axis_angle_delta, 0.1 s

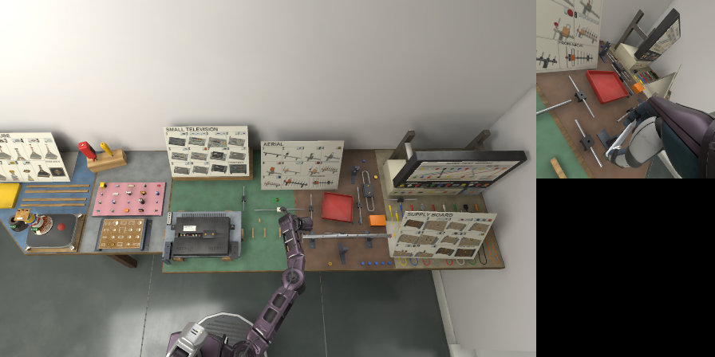R 649 -343 916, 0 0 -100, 42 -91 0, 27, tips 13 12 105, 13 66 106, 5 37 63, -8 34 56, -18 33 50. Base. Camera 128 -223 2472, 43 5 -90, 14 -99 1

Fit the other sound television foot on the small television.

position: -0.1 0.0 0.1; rotation: 0.52 -0.64 0.56 0.1; gripper: 2.7; thumb: 0.0 0.0 0.0; index: 0.0 0.0 0.0; middle: 0.0 0.1 0.0; ring: 0.0 0.0 0.0; little: 0.0 0.0 -0.1
base: 0.8 -4.6 -5.3
